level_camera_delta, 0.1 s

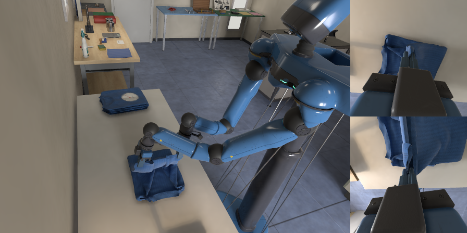R 111 890 836, -11 98 -18, -36 13 93, 5. L -91 890 761, -21 97 -7, -34 -1 94, 5. Base. Camera 1061, 6 60 80, 99 -10 0

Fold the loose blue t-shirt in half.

R502510492502500500497 L502510492503500501497 B500500500
